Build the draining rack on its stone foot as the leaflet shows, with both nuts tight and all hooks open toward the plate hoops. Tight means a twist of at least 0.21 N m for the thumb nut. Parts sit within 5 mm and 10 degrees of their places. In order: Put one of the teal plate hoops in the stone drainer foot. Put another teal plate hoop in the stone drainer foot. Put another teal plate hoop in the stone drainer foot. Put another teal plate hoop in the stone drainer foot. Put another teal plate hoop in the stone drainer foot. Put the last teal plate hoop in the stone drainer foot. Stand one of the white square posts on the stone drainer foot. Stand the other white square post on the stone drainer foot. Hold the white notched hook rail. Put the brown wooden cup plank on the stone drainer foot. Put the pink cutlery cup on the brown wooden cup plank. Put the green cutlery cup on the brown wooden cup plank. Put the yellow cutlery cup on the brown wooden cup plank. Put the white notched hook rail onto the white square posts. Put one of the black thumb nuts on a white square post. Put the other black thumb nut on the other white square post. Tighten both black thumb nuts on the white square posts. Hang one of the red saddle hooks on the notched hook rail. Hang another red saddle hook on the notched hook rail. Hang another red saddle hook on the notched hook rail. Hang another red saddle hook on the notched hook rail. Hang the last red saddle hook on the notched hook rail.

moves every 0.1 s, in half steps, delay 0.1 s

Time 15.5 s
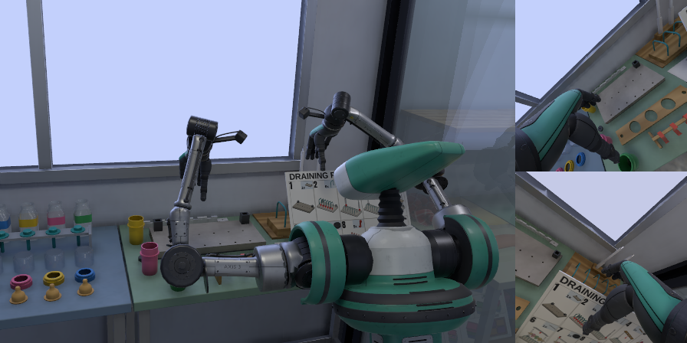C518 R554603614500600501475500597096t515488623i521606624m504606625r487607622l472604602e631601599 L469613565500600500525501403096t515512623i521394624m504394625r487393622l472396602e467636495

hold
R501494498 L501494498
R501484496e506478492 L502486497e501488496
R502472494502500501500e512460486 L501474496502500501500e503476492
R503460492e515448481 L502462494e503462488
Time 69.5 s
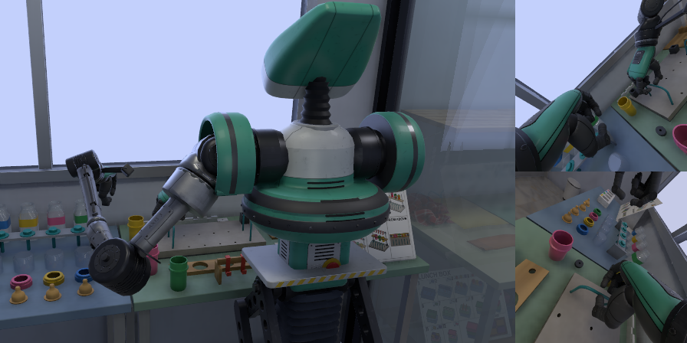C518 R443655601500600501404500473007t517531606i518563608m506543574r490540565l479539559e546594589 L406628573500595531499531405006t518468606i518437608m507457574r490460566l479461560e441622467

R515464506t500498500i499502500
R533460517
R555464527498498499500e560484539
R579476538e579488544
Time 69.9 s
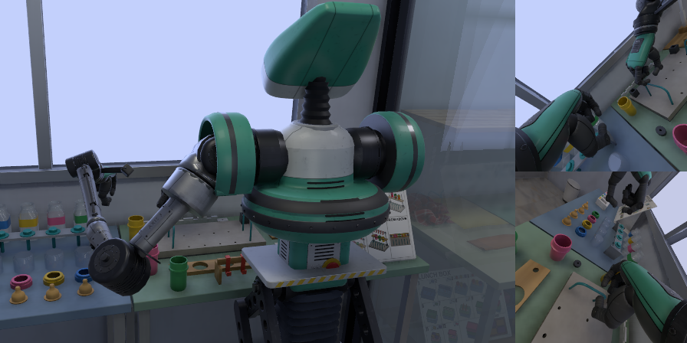C518 R450647604500600501404500473009t517530606i517565608m506543574r490540566l479539559e554591596 L405628573500595531499531405006t518468606i518437608m507457574r490460566l479461560e441622467

R596486544e592494541
R604490546498498499500e599500533
R605490547e597500524
R605494547e593500517
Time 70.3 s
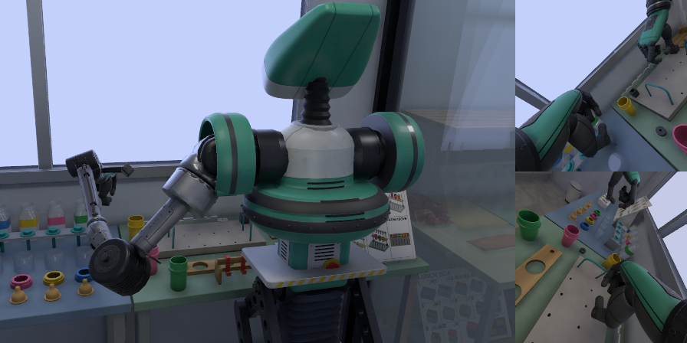C518 R468644612499600500404499472010t517529606i517565608m506543574r490540566l479539559e569590602 L406628573500595531499531405006t518468606i518437608m507457574r490460566l479461560e441623467

R605496549500498500500e589500509
R605496549e586500502
R607496549499498498500e582498497
R607496549499496498500e576498494
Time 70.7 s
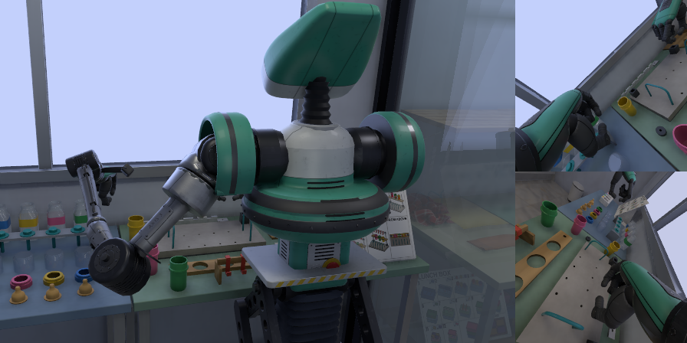C518 R493643624499600501404499471010t517529606i517565608m506543574r490540566l479539559e593590605 L406628573500595531499531405006t518468606i518437608m507457574r490460566l479461560e441622467

R605496549e570494492
R605496549
R605494549498498499500
R605498547
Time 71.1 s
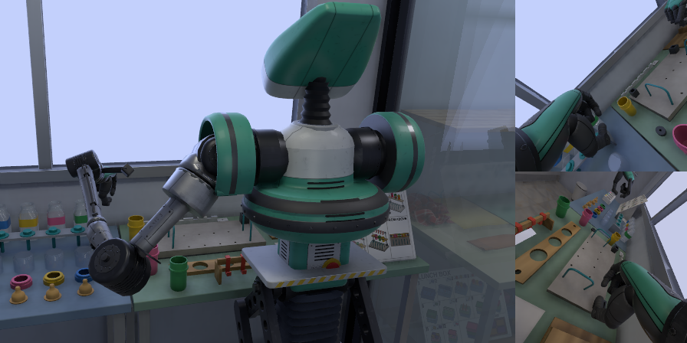C518 R515642635499600500405499469010t517529606i517565608m506543574r490540566l479539559e608589603 L406628573500595531499531405006t518468606i518437608m507457574r490460566l479461560e441622467

R604498546
R603500548e543492485
R603504548501498498500e537490485
R603506548e530494487
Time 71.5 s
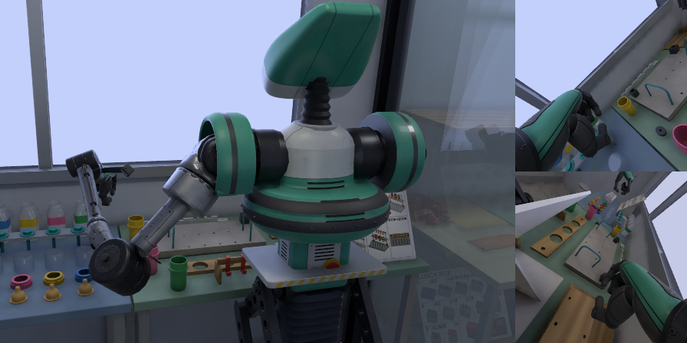C518 R537642646499600501405499469010t517529606i517565608m506543574r490540566l479539559e619588599 L406628573500595531499531405006t518468606i518437608m507457574r490460566l479461560e441622467

R602510546498498499500e524496488
R591514541498498499500
R574518532
R548526521
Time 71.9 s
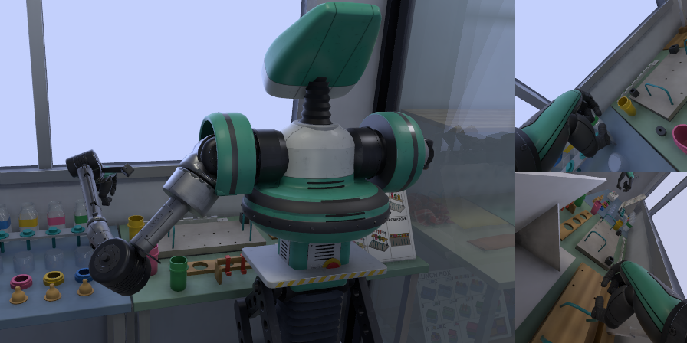C518 R554644654499600500405499467010t517529606i517565608m506543574r490540566l479539559e622588597 L406628573500595531499531405006t518468606i518437608m507457574r490460566l479461560e441622467

R528528512
R511522505
R503514503
R498508499
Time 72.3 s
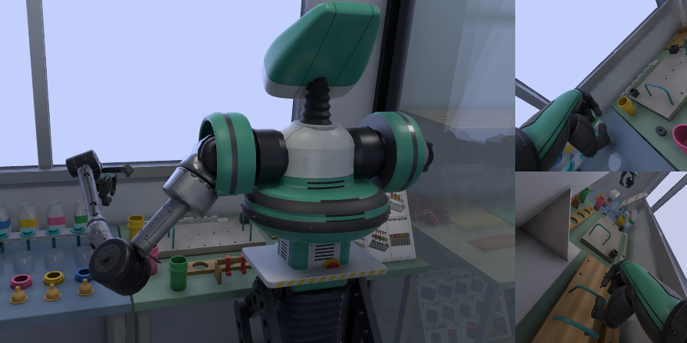C518 R560650657499600500405499467010t517529606i517565608m506543574r490540566l479539559e622590597 L406628573500595531499531405006t518468606i518437608m507457574r490460566l479461560e441622467

hold
hold
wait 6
R500504500t500501500i500499499
R500510500t501503499i501496498m500500499r500500499l500500499
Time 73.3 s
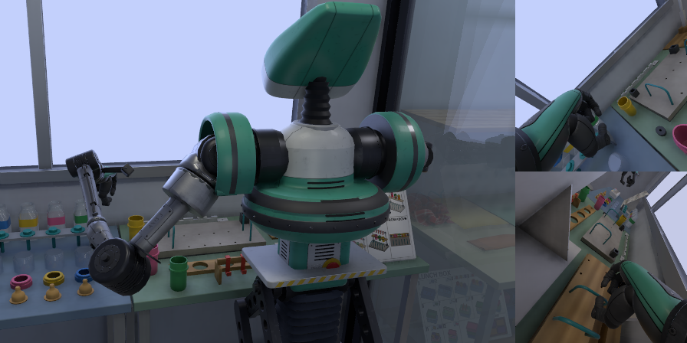C518 R560650657500600500405500468010t517529606i517565608m506543574r490540566l479539559e622590597 L406628573500595531499531405006t518468606i518437608m507457574r490460566l479461560e441622467

R501518498t500501500i500499500m499500500r500500501l500500501
R501522498502500501500t500502499i500498499m500500499r500500499l500500499
R500518500t500504499i500496499m500500497r500500497l500500497
R500510500t500499500i500499500m500500501r500500501l501500500
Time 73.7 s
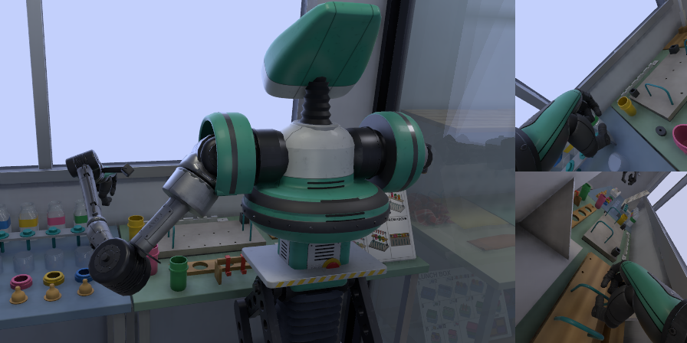C518 R560654656499600500405500468007t518531606i518563607m506543574r490540566l479539559e621591597 L406628573500595531499531405006t518468606i518437608m507457574r490460566l479461560e441622467

R500504500t500499501i500501501r500500502l500500501
Rt500498501r500500502l500500502
Rt500501501i500498501
Rt500505500i500495500
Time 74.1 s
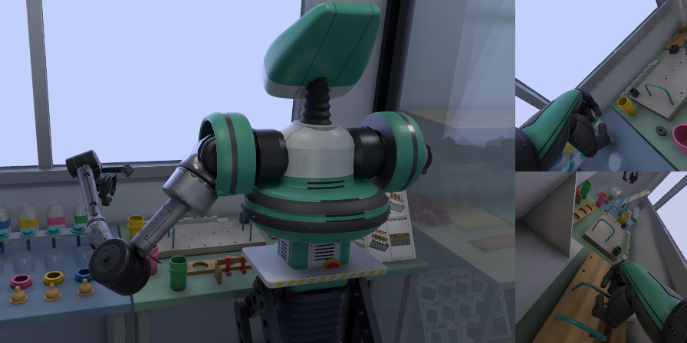C518 R560655657499600501405500467006t518532606i518562608m506543574r490540566l478539559e621592597 L406628573500595531499531405006t518468606i518437608m507457574r490460566l479461560e441622467

hold
Ri501495500
Ri501495500
Rt500501500i501495500
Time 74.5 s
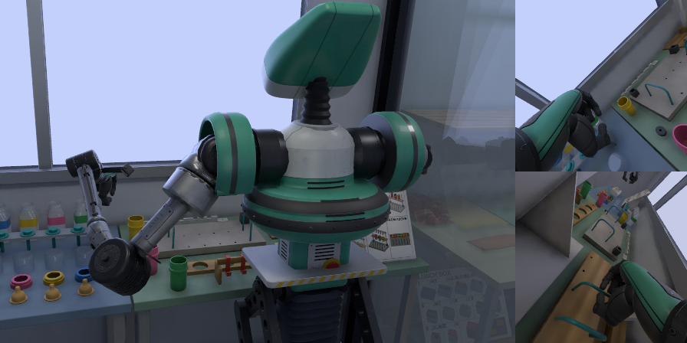C518 R560655657499600501405500467000t518536606i519557608m506543574r490540566l478539560e621592597 L406628573500595531499531405006t518468606i518437608m507457574r490460566l479461560e441622467

Rt500498500i500499500
Rt500500499i500499499m500500499r500500499
Rt500503497i500497497m500500497r500500497l501500497
Rt501504497i501496497
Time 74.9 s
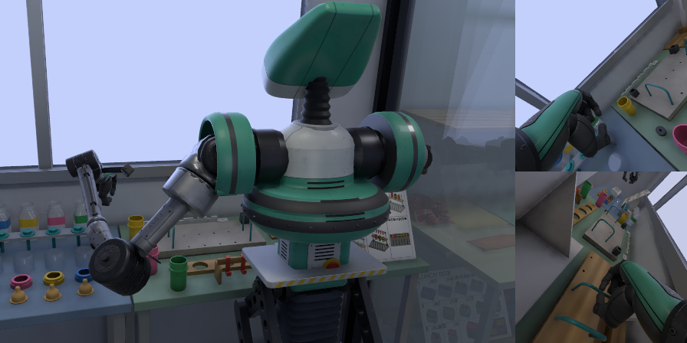C518 R560655657499600501405500468000t518536606i519554607m506543573r490540565l479539559e621592597 L406628573500595531499531405006t518468606i518437608m507457574r490460566l479461560e441622467

Rt501505498i501495498m500500497r500500497
Rm500500497r500500497l501500497
Rm500500497
Rm500500497r500500497
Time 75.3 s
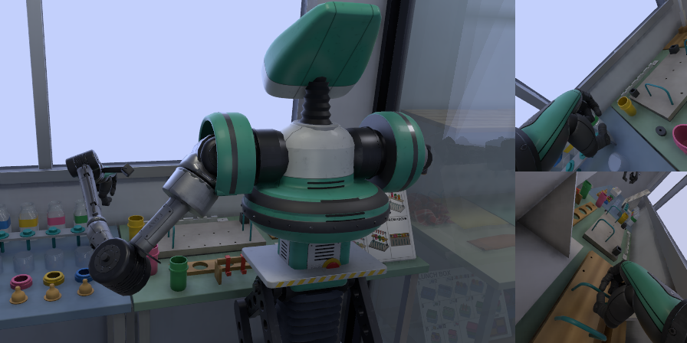C518 R560655657499600501405500468000t518537605i519553608m506543569r490540561l479539555e621592597 L406628573500595531499531405006t518468606i518437608m507457574r490460566l479461560e441622467

Rt500505498i500495498m500500497r500500497l500500498
Rm500500497l500500498
R500496500
R500490500m500500497r500501498l500501499
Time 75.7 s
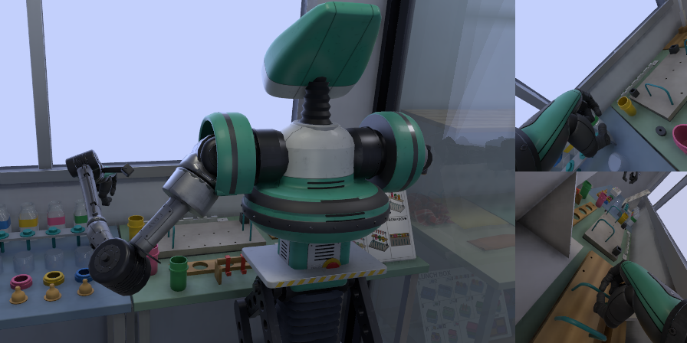C518 R560655656499600501405500468000t518537606i519553608m506543566r491540558l479539553e621592597 L406628573500595531499531405006t518468606i518437608m507457574r490460566l479461560e441622467

R500478500
R500466500
R500456500i501495497m500501499r499502499l500501499
R500452500
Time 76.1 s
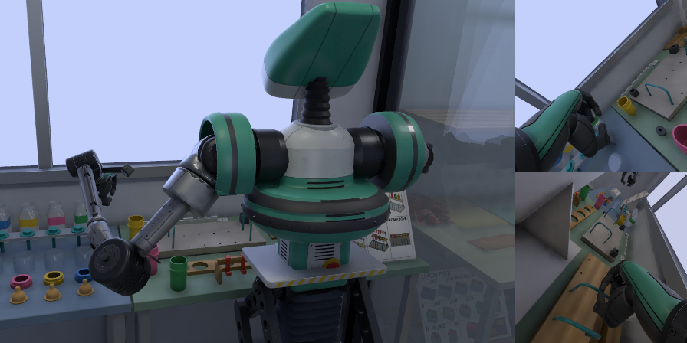C518 R560650656499600501405500468000t518537606i519553608m506544563r491541557l479540552e622590597 L406628573500595531499531405006t518468606i518437608m507457574r490460566l479461560e441622467

R499460502e505480503
R500472500
R500486500
R500494500
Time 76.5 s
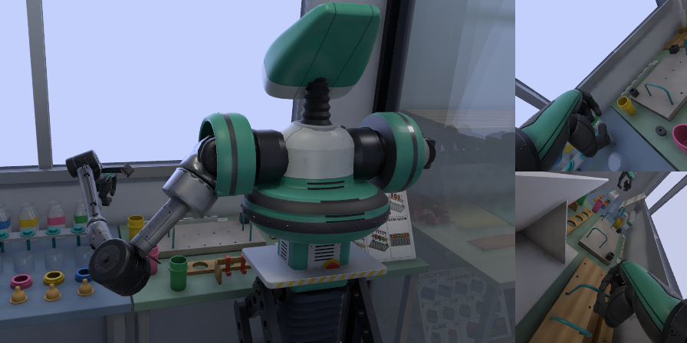C518 R560642656499600501405500467000t517537606i519553608m506544563r490542556l478541551e624587597 L406628573500595531499531405006t518468606i518437608m507457574r490460566l479461560e441623467

hold
hold
R495490497
R485476494
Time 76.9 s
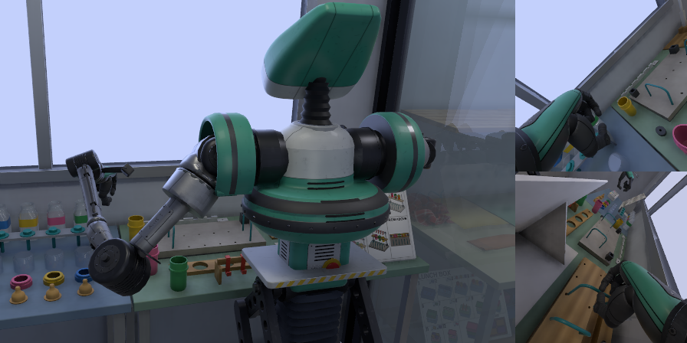C518 R559642656499600501405500467000t517537606i519553608m506544563r490542556l478541551e624587597 L406628573500595531499531405006t518468606i518437608m507457574r490460566l479461560e441623467

R470456488
R456442480499502502500
R437442471
R423452463
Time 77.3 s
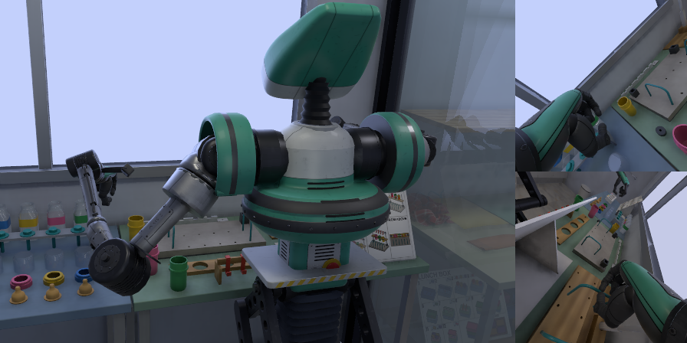C518 R552632653499600501405499468000t517537606i519553608m506544563r490542556l478541551e624585597 L406628573500595531499531405006t518468606i518437608m507457574r490460566l479461560e441623467

R410470457500502500500e477490515
R402486455e471492517
R399496452
R397498452499502502500
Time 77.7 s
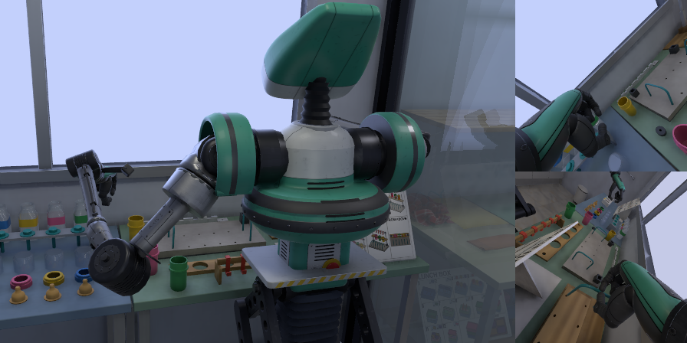C518 R530627642499600501405499469000t517537606i519553608m506544563r490542556l478541551e617583601 L406628573500595531499531405006t518468606i518437608m507457574r490460566l479461560e441623467

R397498452
R397500452499502502500e445500518
R396498449500502500500e441496517
R398498450500502500500e436496516
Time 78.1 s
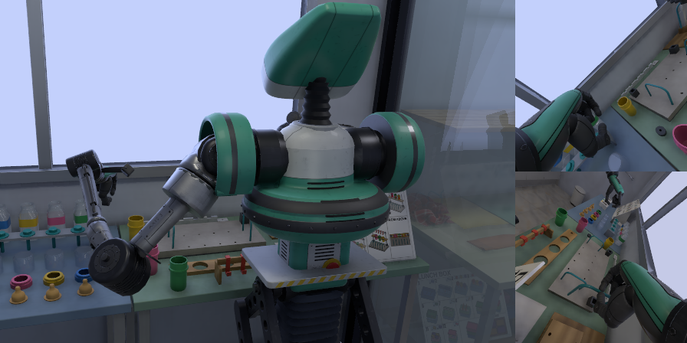C518 R508627631499600500404499471000t517537606i519553608m506544563r490542556l478541551e605583605 L406628573500595531499531405006t518468606i518437608m507457574r490460566l479461560e441622467

R397498452499502502500e432498513
R397498452
R397498452501502502500
R397498452502504501500
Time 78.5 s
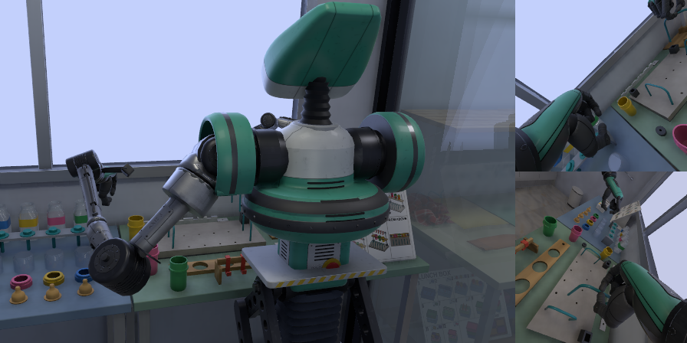C518 R486627620498600499404498472000t517537606i519553608m506544563r490542556l478541551e589583607 L406628573500595531499531405006t518468606i518437608m507457574r490460566l479461560e441622467

R399502452
R403510453499502502500e418496490
R412528458499502502500
R425544463
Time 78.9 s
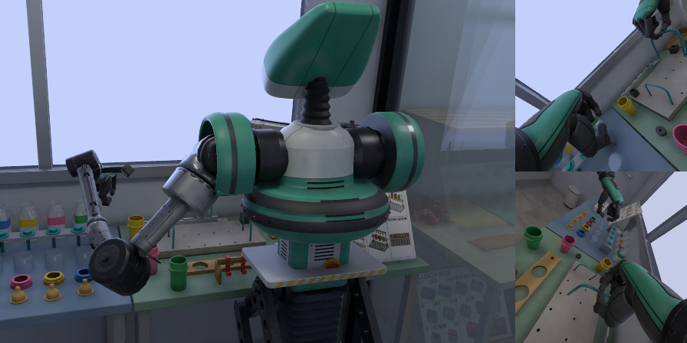C518 R468629611499600499404498473000t517537606i519553608m506544563r490542556l478541551e575583605 L406628573500595531499531405006t518468606i518437608m507457574r490460566l479461560e441622467

R442562470501502502500
R458568480
R474562489
R487548494
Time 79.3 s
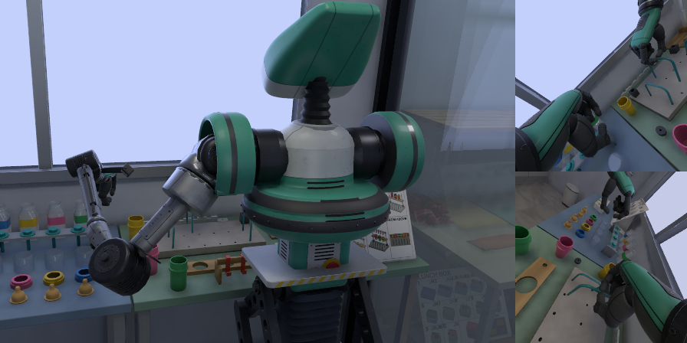C518 R455643605498600499403498474000t517537606i519553608m506544563r490542556l478541551e561589600 L406628573500595531499531405006t518468606i518437608m507457574r490460566l479461560e441622467

R497532497
R501518498
hold
hold
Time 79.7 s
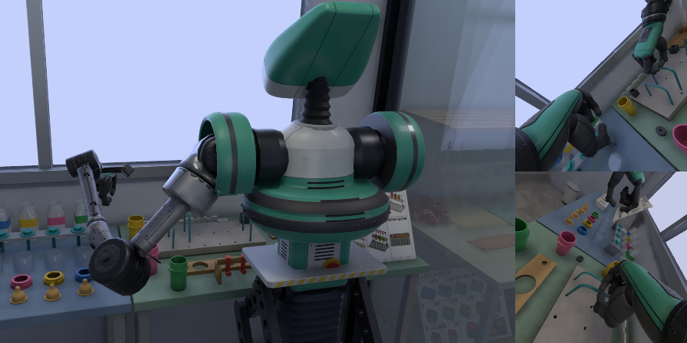C518 R455648605498600500403498474000t517537606i519553608m506544563r490542556l478541551e560592599 L406628573500595531499531405006t518468606i518437608m507457574r490460566l479461560e441622467

hold
hold
hold
hold
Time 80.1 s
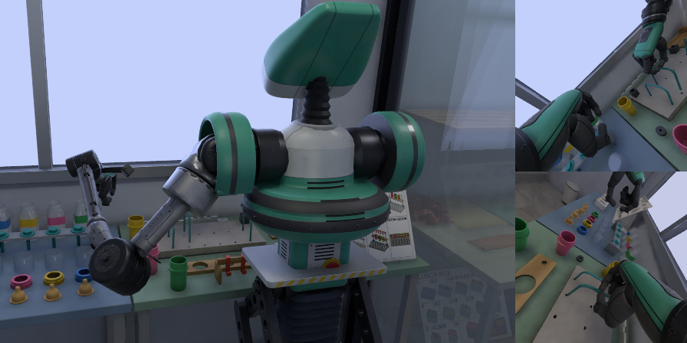C518 R455647605498600500403498474000t517537606i519553608m506544563r490542556l478541551e560592599 L406628573500595531499531405006t518468606i518437608m507457574r490460566l479461560e441622467

hold
hold
hold
R500504500
R501510498
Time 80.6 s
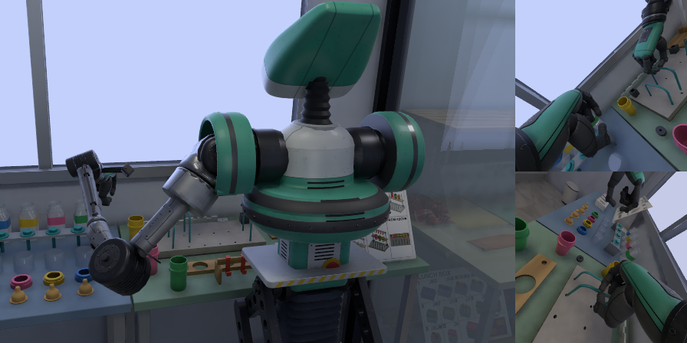C518 R455648605498600500403498474000t517537606i519553608m506544563r490542556l478541551e560592599 L406628573500595531499531405006t518468606i518437608m507457574r490460566l479461560e441622467

R501514498
R499512498t501504499m500501500r500501499l500501500e500500500
R498512499
R500510500
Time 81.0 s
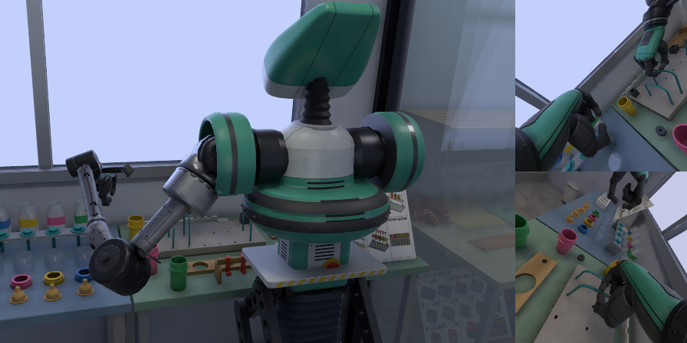C518 R455650605498600500403498474000t517537606i519553608m506545563r490543556l478542551e560593598 L406628573500595531499531405006t518468606i518437608m507457574r490460566l479461560e441622467

R500508500t501506498i501494496
R501510502
hold
hold
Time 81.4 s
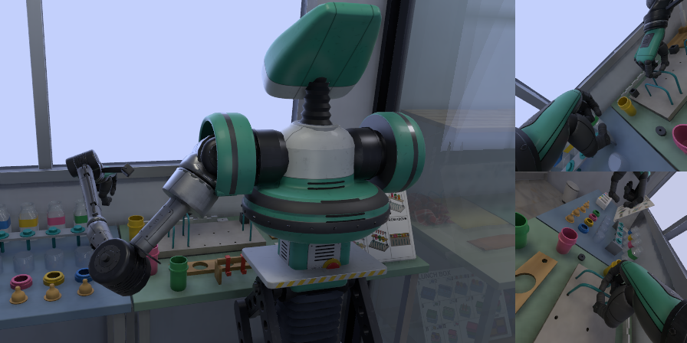C518 R455651605497600500403497474000t518537606i519552607m506545563r490543556l478542551e560593598 L406628573500595531499531405006t518468606i518437608m507457574r490460566l479461560e441623467

hold
R502504501
R502498501
R501492502
R499484502
R500482500
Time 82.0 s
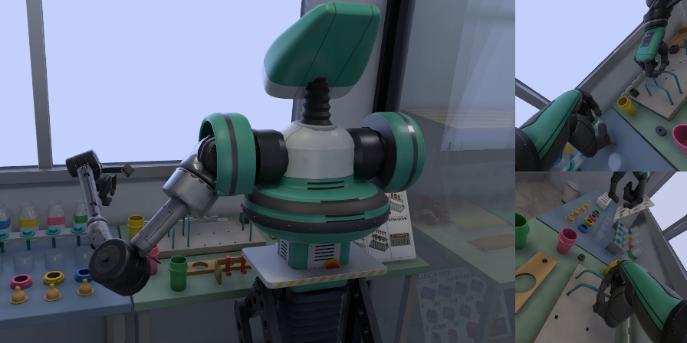C518 R455651605498600500403498474000t518537606i519552607m506545563r490543556l478542551e560593598 L406628573500595531499531405006t518468606i518437608m507457574r490460566l479461560e441623467

R500486500
hold
hold
hold
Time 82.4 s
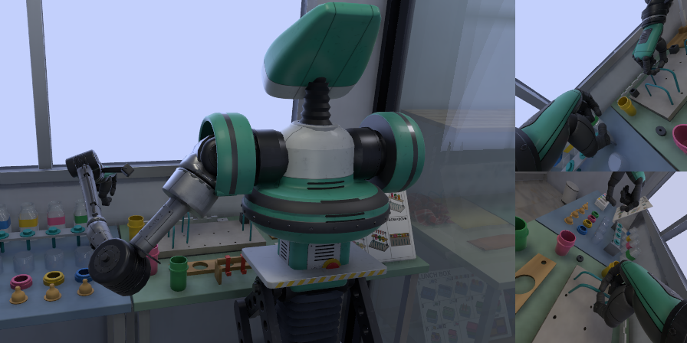C518 R455648605498600500403498474000t518537606i519552607m506545563r490543556l478542551e560592599 L406628573500595531499531405006t518468606i518437608m507457574r490460566l479461560e441623467

hold
hold
Ri501495497
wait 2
R502502499501500496500
R505506497502500492500
R502510499502500492500
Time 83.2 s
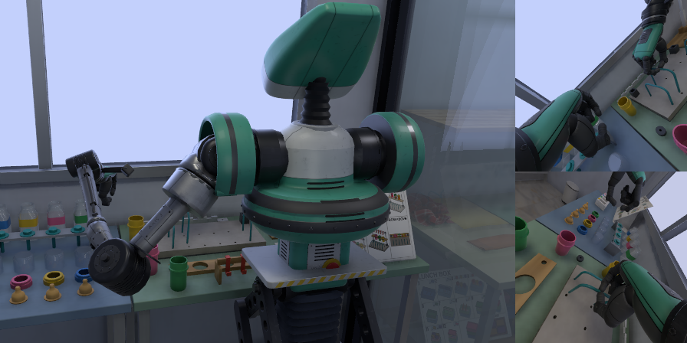C518 R455648605499600500403500474000t518537606i519552607m506545563r490543556l478542551e559591598 L406628573500595531499531405006t518468606i518437608m507457574r490460566l479461560e441623467

R501510498
R498510499
R498510499
R500508500
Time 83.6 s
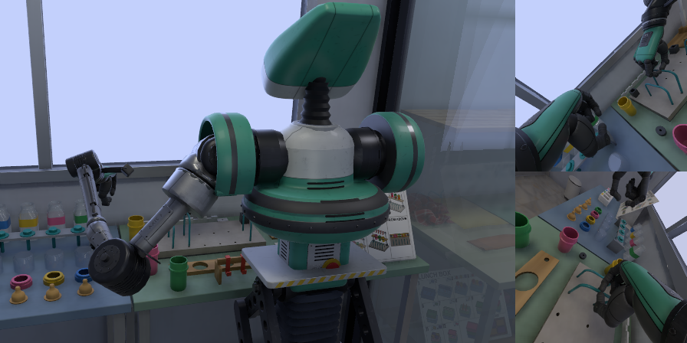C518 R455650605502600501403502474000t518537606i519552607m506545563r490543556l478542551e558592598 L406628573500595531499531405006t518468606i518437608m507457574r490460566l479461560e441623467

R500506500
hold
hold
hold
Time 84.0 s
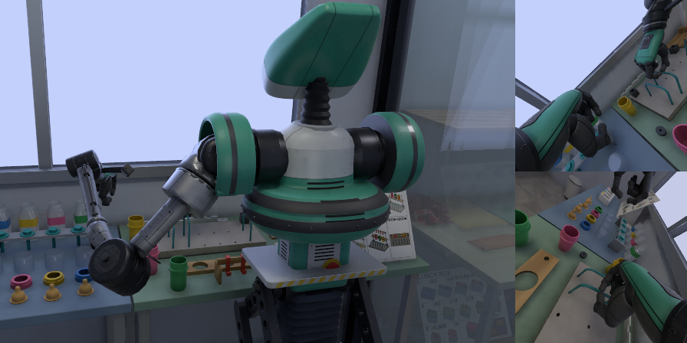C518 R455652605502600501403502474000t518537606i519552607m506545563r490543556l478542551e558592597 L406628573500595531499531405006t518468606i518437608m507457574r490460566l479461560e441623467

R502502501
R502508501
R500514500
R501516498
R501514498
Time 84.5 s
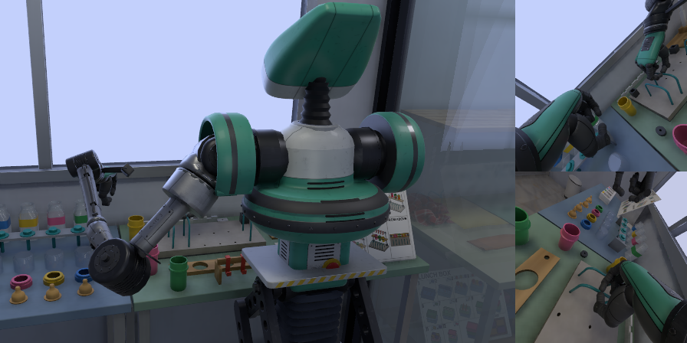C518 R455654605502600501403502474000t518537606i519552607m506545563r490543556l478542551e558593597 L406628573500595531499531405006t518468606i518437608m507457574r490460566l479461560e441623467

R500510500t501505498i501496499
Rt500502499i500499499
R500502500t500499500i500500499
Rt500498500i500501499
Rt500498500i500502500
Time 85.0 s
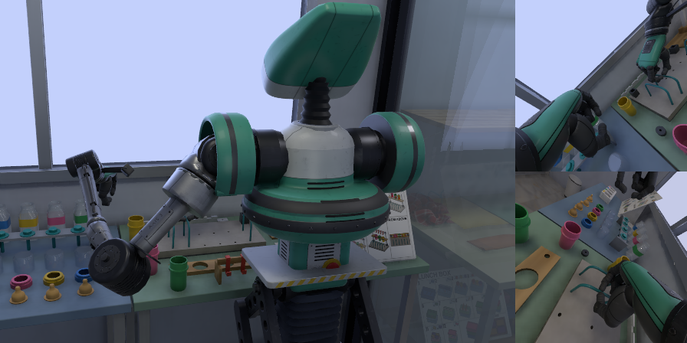C518 R455656605502600501403502474000t518536607i519553608m506545563r490543556l478542551e557594597 L406628573500595531499531405006t518468606i518437608m507457574r490460566l479461560e441623467

Rt500498500
Rt500494500i499507500m500499502r500499501l500499501
Ri499507500m500499505r500499502l500500503
Rt500498500m500500506r500498506l500499504
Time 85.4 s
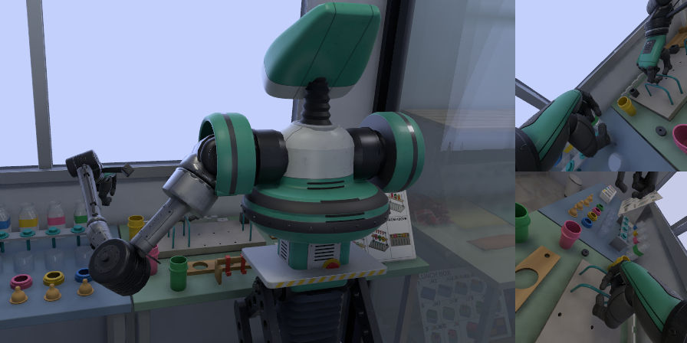C518 R455656605502600501403502474007t517530606i518560608m506544565r490542557l478542552e557595596 L406628573500595531499531405006t518468606i518437608m507457574r490460566l479461560e441623467

Rt500501500m500500506r500499504l501498506
Ri500501500m500500505
Rm500500502r500500502l500500502
Rm500500502l500500502
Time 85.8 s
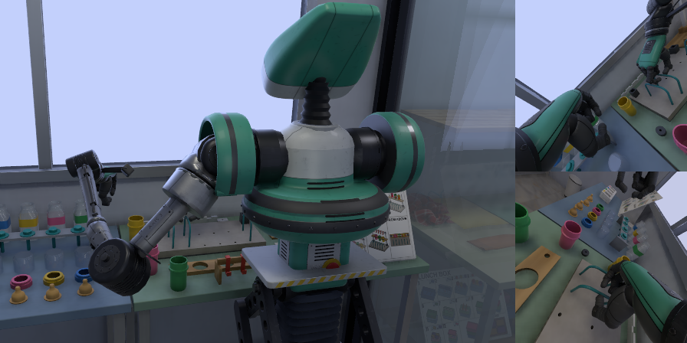C518 R455656605502600501403502474007t517531606i518563608m506544571r490541562l478540558e557595596 L406628573500595531499531405006t518468606i518437608m507457574r490460566l479461560e441623467

Rm500500502r500500502
Rr500500502
R500498500r500500502l501499501
R500492500m500499501r500500502
R502484501r500500502
R508472502e510480511
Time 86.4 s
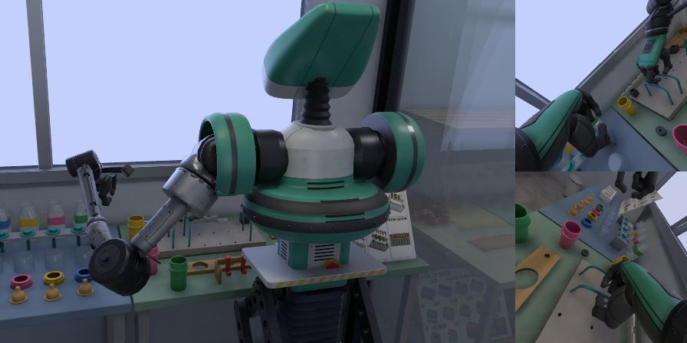C518 R455655605502600501403502474007t517531606i518563608m506544574r490541565l479539560e558594597 L406628573500595531499531405006t518468606i518437608m507457574r490460566l479461560e441623467

R515462506t500498500i499502500
R535460518501498498500
R559466528
R581476538501498498500
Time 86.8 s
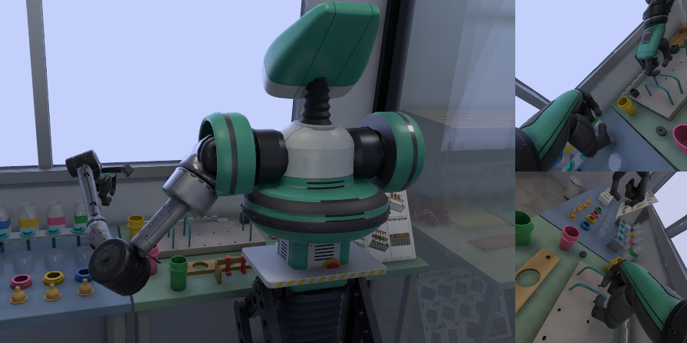C518 R460648607503600502404503474009t517530606i518564608m506543574r490541566l479539560e565590601 L405628573500595531499531405006t518468606i518437608m507457574r490460566l479461560e441622467

R596484544501498496500e585488523
R605492547e590490518
R607494547499498496500e588492511
R607498547500498494500e581494505
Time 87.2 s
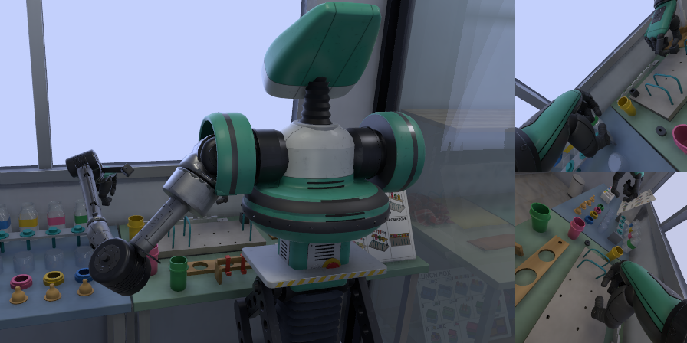C518 R478645616504600503404504473009t518530606i517565608m506543574r490541566l479539560e579588605 L406628573500595531499531405006t518468606i518437608m507457574r490460566l479461560e441622467

R607498549500498494500e579494500
R607500549499498496500e576496495
R607500549499498496500
R607500549499498496500
